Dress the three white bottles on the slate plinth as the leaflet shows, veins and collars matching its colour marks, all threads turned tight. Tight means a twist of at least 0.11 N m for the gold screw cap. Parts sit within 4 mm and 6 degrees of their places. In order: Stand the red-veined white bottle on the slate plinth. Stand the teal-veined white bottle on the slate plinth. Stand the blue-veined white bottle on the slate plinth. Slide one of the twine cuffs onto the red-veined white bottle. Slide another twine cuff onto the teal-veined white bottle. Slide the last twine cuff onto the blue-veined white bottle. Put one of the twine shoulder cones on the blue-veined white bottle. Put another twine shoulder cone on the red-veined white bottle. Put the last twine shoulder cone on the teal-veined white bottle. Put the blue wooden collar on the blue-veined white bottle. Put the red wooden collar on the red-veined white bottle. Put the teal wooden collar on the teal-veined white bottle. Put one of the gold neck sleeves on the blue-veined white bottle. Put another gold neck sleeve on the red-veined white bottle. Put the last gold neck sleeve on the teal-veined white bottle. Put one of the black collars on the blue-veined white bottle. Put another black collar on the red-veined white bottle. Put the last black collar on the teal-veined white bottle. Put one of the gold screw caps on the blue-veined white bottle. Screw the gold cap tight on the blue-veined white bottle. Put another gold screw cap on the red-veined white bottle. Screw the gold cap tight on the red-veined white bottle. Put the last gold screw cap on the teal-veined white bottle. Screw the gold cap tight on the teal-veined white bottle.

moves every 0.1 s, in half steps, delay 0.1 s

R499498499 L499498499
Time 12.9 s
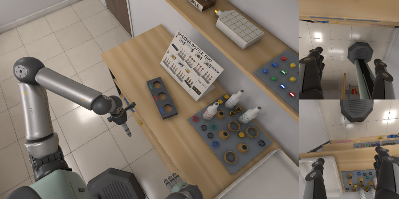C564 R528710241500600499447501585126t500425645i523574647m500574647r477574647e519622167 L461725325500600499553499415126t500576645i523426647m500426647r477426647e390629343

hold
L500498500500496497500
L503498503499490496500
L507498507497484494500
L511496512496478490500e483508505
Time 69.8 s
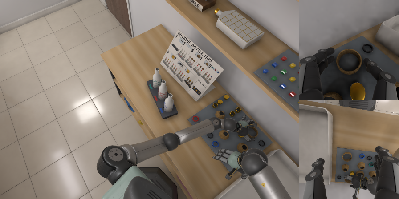C564 R593728272500600499429501570126t500425645i523574647m500574647r477574647e601641198 L657780327582558499495505400072t500546645i523456646m500456646r477397629e523746303

Lt500496500i500505500m500505500
Lt500499500i500501500m500501500
Lt500494500i500504500m500505500r500502502
L496492501t500489499i500507500m500509500r500505505
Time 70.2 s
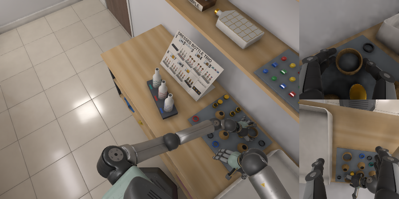C564 R593728272500600499429501570126t500425645i523574647m500574647r477574647e601641198 L657781327582557499495505400067t500543645i523460646m500459646r477397629e523746303

L496470501t500486498i500509499m500511499r500508507
L494446500t500486498i500510499m500513499r500507506
L487434501r500506505
L476432506t500493499i500502500m500511499r500507505
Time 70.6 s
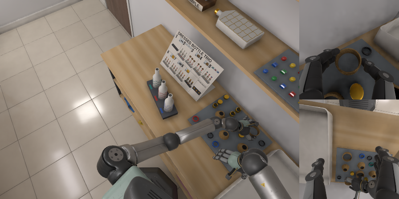C564 R593728272500600499429501570126t500425645i523574647m500574647r477574647e601641198 L656774327582557499496505400062t500538644i523469646m500459647r477404635e523746303

L447440518t500496500i500498500m500509499e478522517
L421452528t500498500i500496500m500508499r500503502
L403470536t500499501i500495501m500506500
L406482533t500499500i500496501r500498499
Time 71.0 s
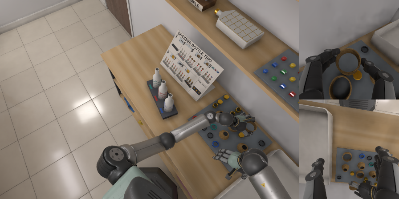C564 R593728272500600499429501570126t500425645i523574647m500574647r477574647e601641198 L644762331582557499496505400060t500538645i523469646m500460646r477410639e518751305

L428488524t500499500i500497501m500504500r500497497
L454488514t500499500i500498500r500495496
L475492509501500501500i500498500r500495496
Lt500499500
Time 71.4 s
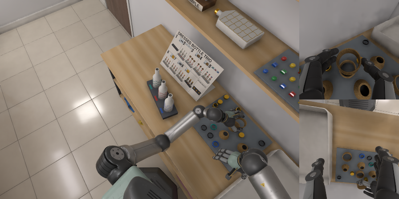C564 R593728272500600499429501570126t500425645i523574647m500574647r477574647e601641198 L630759335582557499496505400061t500539645i523465646m500461647r477407637e512759304

Lm500503500r500497498
Lr500497498
Lt500499500r500497498
R497492500e501496504 L497492500i500499500r500498498e500490506
R497482500e501484504 L497482500r500497498e500480506
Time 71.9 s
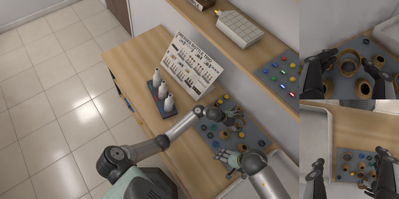C564 R593728272500600499429501570126t500425645i523574647m500574647r477574647e601641198 L630759336582558500496505400061t500540645i523464646m500461647r477401633e512759304

R497472500e501474504 L497470500e500470503
R496462498e501466504 L496460498m500502500e501462501
R497452500e498458504 L496450498e503454503
R497446500e497454503 L497444500e505450503
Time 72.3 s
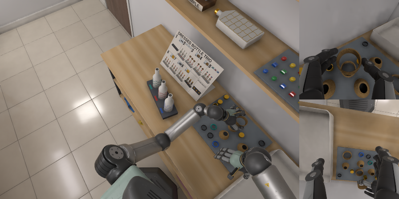C564 R593721272500600499429501570126t500425645i523574647m500574647r477574647e601635198 L630752336582558500496506400061t500540645i523464646m500461647r477400631e512753305

R497450500e498458504 L497450500e505452503
R497454500e498458504 L497454500e503454503
R497458500e501460504 L497458500e500458503
R497458500e501460504 L497456500e500456503
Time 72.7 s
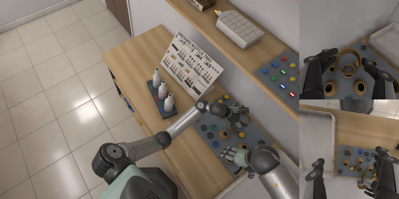C564 R593711272500600499429501570126t500425645i523574647m500574647r477574647e601625197 L630741336582558500496505400062t500540645i523464646m500460647r477399631e513743305

R499458499e501460504 L497456500e500456503
R499460499e501460504 L497458500e500456503
R497458500e501460504 L497458500e500458503
R496458498e501460504 L497458500e500456503
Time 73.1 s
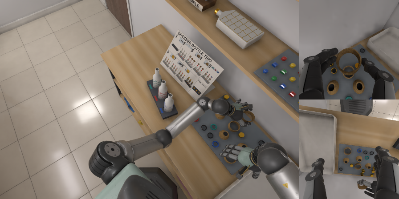C564 R593702272500600499429501570126t500425645i523574647m500574647r477574647e601616197 L630732336582558500496505400062t500540645i523464646m500460647r477399631e513734305

R496458498e501460504 L497458500e500456503
R497456500e500460506 L496456498e500456503
R497458500e501460507 L496456498e500456503
R497458500e500460506 L497456500e500456503
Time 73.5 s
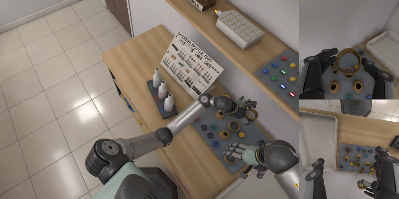C564 R593693272500600499429501570126t500425645i523574647m500574647r477574647e601607197 L630723336582558500496505400062t500540645i523464646m500460647r477399631e513725305

R497458500e500460506 L497458500e501456504
R497456500e501460504 L497456500e503456503
R496462498e503462506 L497460500e500458503
R496472498e505466509 L497470500e496464504
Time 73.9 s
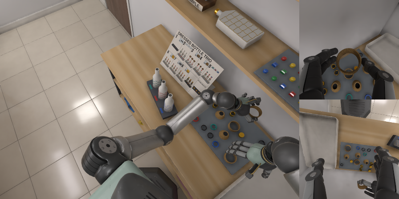C564 R593684272500600499429501570126t500425645i523574647m500574647r477574647e601598197 L630714336582558500496505400062t500540645i523464646m500460647r477399631e513716305

R497482500e504478507 L497482500e496476504
hold
hold
hold
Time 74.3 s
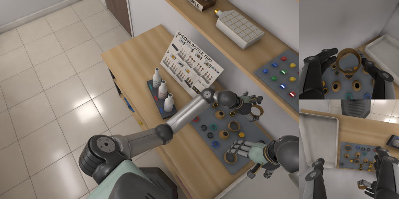C564 R593681272500600499429501570126t500425645i523574647m500574647r477574647e602593198 L630712336582558500496505400062t500540645i523464646m500460647r477399631e512711305

hold
hold
L474498510500494500500
L448498523500488500500
L422498535499482499500
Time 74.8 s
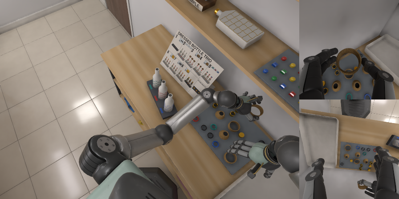C564 R593681272500600499429501570126t500425645i523574647m500574647r477574647e601593198 L629711336582558501497506400062t500540645i523464646m500460647r477399631e511712304

L403492544499480499500
L391492549500480500500
L397492547500484500500
L416494541500488500500e495506497
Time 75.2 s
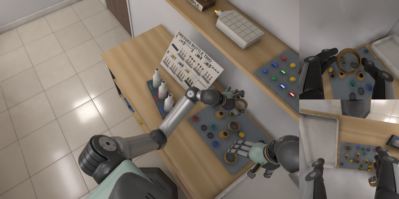C564 R593681272500600499429501570126t500425645i523574647m500574647r477574647e601593197 L609710345581557512511505401062t500540645i523464646m500460647r477399631e504720300

L437494532500492503500e489500521
L446494527500494503500e472498547
L445492528500494500500e433502587
L427492536500492500500e388500618
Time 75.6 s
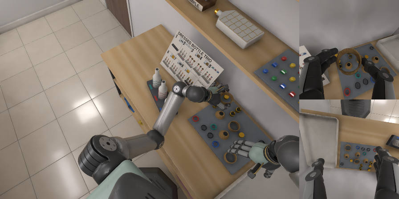C564 R593681272500600499429501570126t500425645i523574647m500574647r477574647e601593198 L594709353580557519519506402062t500540645i523464646m500460647r477399631e501721302

L408492542499492501500e372488617
L397492547497492500500e367478600
L392494548497490500500e358470584
L394494549500490500500e349458574
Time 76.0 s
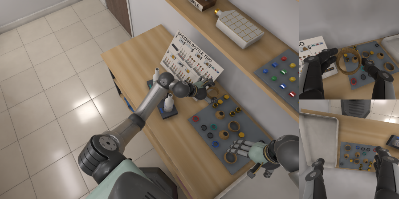C564 R593681272500600499429501570126t500425645i523574647m500574647r477574647e601593198 L576708362579557524525505403062t500540645i523464646m500460647r477399631e474720325

L394494549500492500500e342446558
L395496548499492499500e354446534
L395500548500490500500e379462506
L394504549500490500500
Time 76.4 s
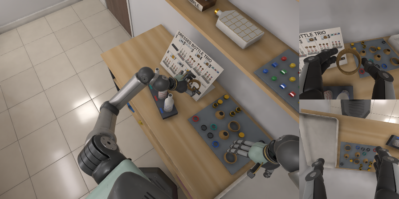C564 R593681272500600499429501570126t500425645i523574647m500574647r477574647e601593198 L553707373577557529533505406062t500540645i523464646m500460647r477399631e441710337

L397508547500490500500
L397516547500488500500
L401526545500486500500
L419538538500486500500
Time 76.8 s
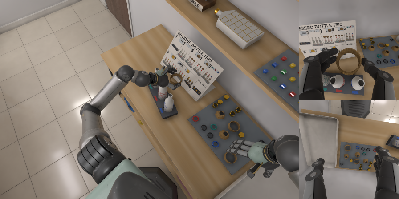C564 R593681272500600499429501570126t500425645i523574647m500574647r477574647e601593198 L529710384574557536540505409062t500540645i523464646m500460647r477399631e420707331

L439548528500486500500e482536449
L465548515500488500500e501544453
L487540504e509532468
L499524499501496501500
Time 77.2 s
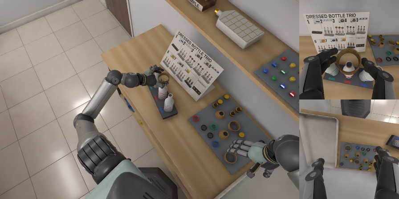C564 R593681272500600499429501570126t500425645i523574647m500574647r477574647e601593198 L515719391571557542549504413062t500540645i523464646m500460647r477399631e414713320

L500508497
hold
L499498496
hold
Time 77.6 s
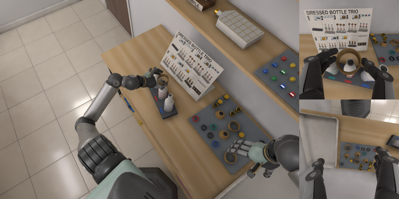C564 R593681272500600499429501570126t500425645i523574647m500574647r477574647e601593198 L515723391569557544550505414062t500540645i523464646m500460647r477399631e414715318

L502502496
L506510495
L509534495500500503500
L507558496
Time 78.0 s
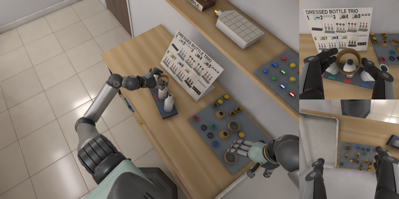C564 R593681272500600499429501570126t500425645i523574647m500574647r477574647e601593198 L515724391569557544550505414062t500540645i523464646m500460647r477399631e414716317

L504570496
L502570496
L499558496
L499550496
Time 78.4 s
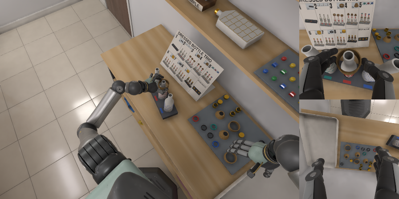C564 R593681272500600499429501570126t500425645i523574647m500574647r477574647e601593198 L517739391569558544550506414062t500540645i523464646m500460647r477399631e416722310

L500548497500500500500
L500550497
L502562496
L502570496m500504499r500501501
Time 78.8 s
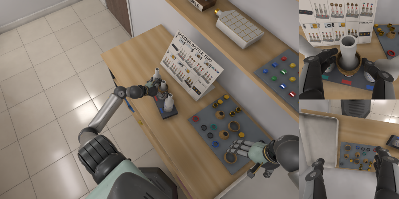C564 R593681272500600499429501570126t500425645i523574647m500574647r477574647e601593198 L516750391569558543550506414063t500540645i523464646m500460647r477399631e417725305

L500570497t500496499i500502500m500507499r500503503
L500560497t500494499i500504500m500509499r500506504
L500546497t500492499i500505500r500506505
L500530497r500506505
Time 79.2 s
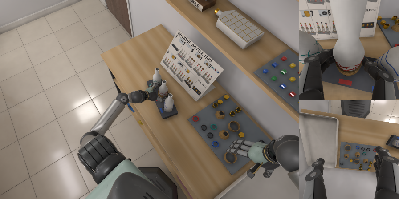C564 R593681272500600499429501570126t500425645i523574647m500574647r477574647e601593198 L516765390568558544550506414064t500541645i523464646m500459647r477401633e420728300

L501516499t500494500i500502500m500508500r500507505
Lt500495500i500501500m500507500r500505503
L503500497t500496500i500500499m500506500r500501500
Lr500501500
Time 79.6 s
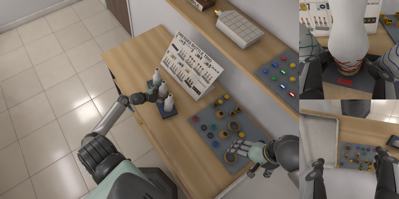C564 R593681272500600499429501570126t500425645i523574647m500574647r477574647e601593198 L516770390568558544550506414064t500541645i523465647m500459647r477409638e421729299

Lt500495500i500501500m500507500r500502501
L499502499t500493499i500503500m500510499r500504502
L497512500i500504500r500504503
L497516500t500497500i500502500m500504500r500501501
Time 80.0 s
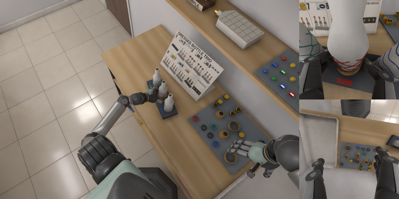C564 R593681272500600499429501570126t500425645i523574647m500574647r477574647e601593198 L516771390568558544550506414065t500541645i523464646m500458647r477410638e420729299

L499510499t500501500i500499500m500499500r500498499
Li500498500
L500500497t500501500i500498500m500499500
Lt500501500i500498500m500499500
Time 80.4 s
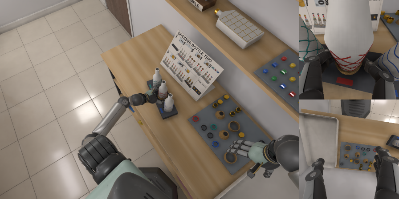C564 R593681272500600499429501570126t500425645i523574647m500574647r477574647e601593198 L516773391568558544550506414067t500542645i523464646m500457647r477410639e421729298

Lt500502500i500497500m500498500
Lt500506500i500493500m500494500r500497498
Lt500508500i500489500m500492500r500493495
Lm500494500r500491493
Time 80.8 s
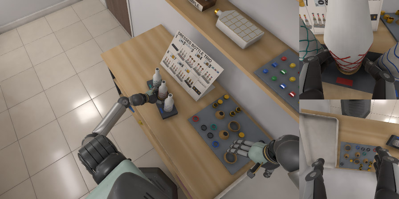C564 R593681272500600499429501570126t500425645i523574647m500574647r477574647e601593198 L516773390568558544550506414071t500543645i523461646m500455647r477409638e421729298

L500498497m500498500r500492494
L502498496i500497500m500501500r500494495
hold
hold
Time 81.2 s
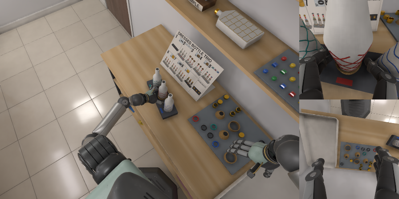C564 R593681272500600499429501570126t500425645i523574647m500574647r477574647e601593198 L516773390568558544550506414082t500550645i523452646m500450647r477399631e421729298

Lr500499499
L493496495
L473492484e474490491
L449488470
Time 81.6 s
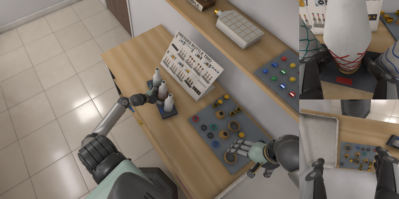C564 R593681272500600499429501570126t500425645i523574647m500574647r477574647e601593198 L515773390568558544550506414081t500550645i523452647m500451647r477398629e421729298

L431484459
L426484451500504500500t500499500i500501500m500501500
L441482443500512500500t500498500i500502500
L463482431499520499500t500500499i500501500m500499500
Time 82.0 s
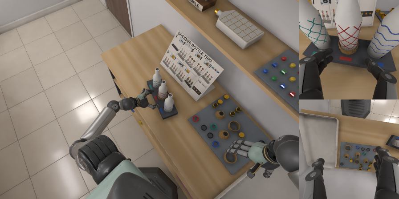C564 R593681272500600499429501570126t500425645i523574647m500574647r477574647e601593198 L501770380569559542548506413081t500550645i523452647m500451647r477398629e409725289

L494480415499524499500t500501500m500499500
L521478401500524500500t500495500i500504500m500504500r500502501
L544478396501522499500t500490500i500508500m500508500r500506505
L558478400501520499500t500501500i500499500m500499500r500501501
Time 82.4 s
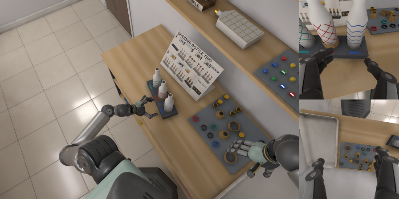C564 R593681272500600499429501570126t500425645i523574647m500574647r477574647e601593198 L502766361576558530533506406078t500548645i523454647m500452647r477399630e400720282

L568478402500520500500t500502500i500497500m500499500r500498498
L573480408500518500500r500496497
L578480417500516500500
L585480418499516499500t500501500
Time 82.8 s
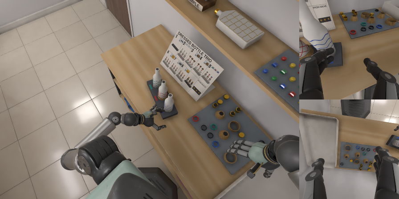C564 R593681272500600499429501570126t500425645i523574647m500574647r477574647e601593198 L517762340579558519520506402077t500548645i523453647m500453647r477397629e402722278

L590480420499516499500
L592480423500516500500
L593480427501516499500
L595482432500514500500
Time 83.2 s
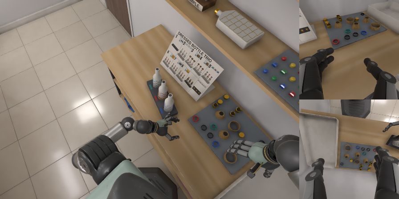C564 R593681272500600499429501570126t500425645i523574647m500574647r477574647e601593198 L537758323581558510508506400078t500548645i523453647m500453647r477397629e412729279

L599484433500514500500
L600484438500516500500
L604484439499516499500
L602488443499516499500
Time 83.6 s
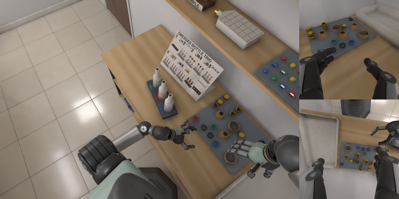C564 R593681272500600499429501570126t500425645i523574647m500574647r477574647e601593198 L559754309582558501497505400078t500548645i523453647m500453647r477397629e430736282

L605490446500516500500
L608492449501516499500
L608496452501518499500
L607504458500520500500
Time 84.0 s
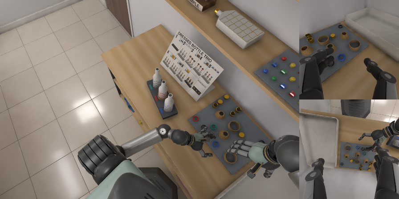C564 R593681272500600499429501570126t500425645i523574647m500574647r477574647e601593198 L583753298581557491485505401078t500548645i523453647m500453647r477397629e452740285

L608512462499522499500
L598524469499522499500
L581540476499522499500
L555550483499520499500
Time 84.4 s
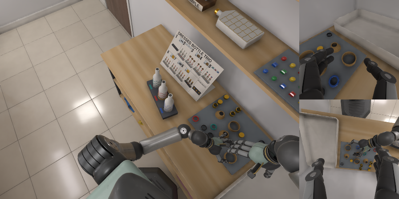C564 R593681272500600499429501570126t500425645i523574647m500574647r477574647e601593198 L606758290579557477469505405078t500548645i523453647m500453647r477397629e475737289

L527546492500512500500
L510536496500506500500
L500516497
hold
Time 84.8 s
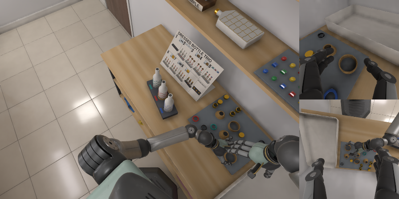C564 R593681272500600499429501570126t500425645i523574647m500574647r477574647e601593198 L613767288576557470461505408078t500548645i523453647m500453647r477397629e483733292

hold
hold
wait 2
L497498503
hold
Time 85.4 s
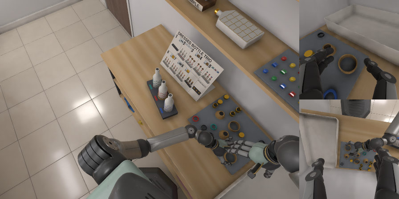C564 R593681272500600499429501570126t500425645i523574647m500574647r477574647e601593198 L613767288577557471461505408078t500548645i523453647m500453647r477397629e483733292

L496498501
hold
hold
L501520501
L507542502
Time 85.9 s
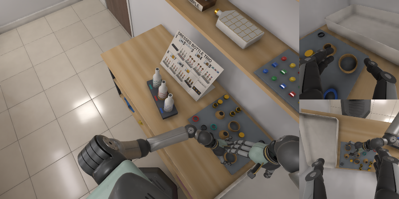C564 R593681272500600499429501570126t500425645i523574647m500574647r477574647e601593198 L612767289577557471461505408078t500548645i523453647m500453647r477397629e483734292

L509548498
L509544495t500499500i500502500m500501500
L507538496t500495500i500505500m500504500
L504526496m500508500
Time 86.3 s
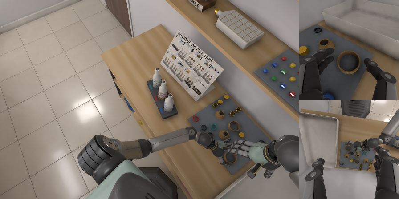C564 R593681272500600499429501570126t500425645i523574647m500574647r477574647e601593198 L614777288576557471461505408078t500548645i523453647m500453647r477397629e485733292

L501514499t500496500i500505500m500504500
Li500505500m500504500
Lt500496500m500504500
Lt500500499i500501500m500500499
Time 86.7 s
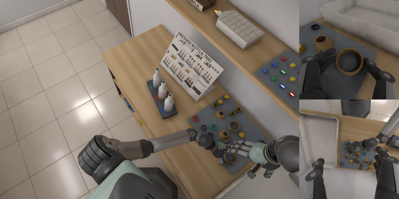C564 R593681272500600499429501570126t500425645i523574647m500574647r477574647e601593198 L615781288577557471461505408068t500544645i523460647m500459647r477397629e486732292

Lt500495500i500503500m500504500r500501501
Lt500490499i500507499m500507499r500504504
Lt500486499i500510499m500511499r500508506
Lr500508506
Li500506500m500512499r500506505
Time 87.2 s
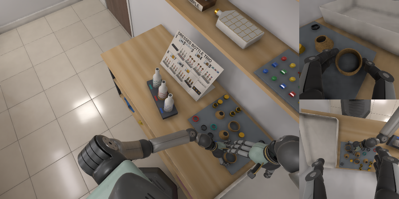C564 R593681272500600499429501570126t500425645i523574647m500574647r477574647e601593198 L615781288577557471461505408062t500539645i523467646m500459647r477403634e486733292

Lt500493499i500502500m500511499r500507505
Lt500496499i500499500m500509499
Lt500498500i500497501m500507500
Lt500499500i500496501m500506500r500503502
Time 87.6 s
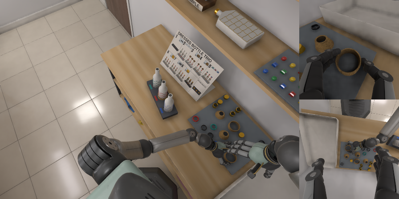C564 R593681272500600499429501570126t500425645i523574647m500574647r477574647e601593198 L615781288577557471461505408060t500538645i523470646m500461647r477411639e486733292

L497492500t500499500i500496501m500505500r500501500
L497470500t500499500i500497500m500504500r500498498
L496444501500498500500r500495496
L488424511500494500500t500499500i500498500m500503500r500493495
L476414524500488500500r500493496
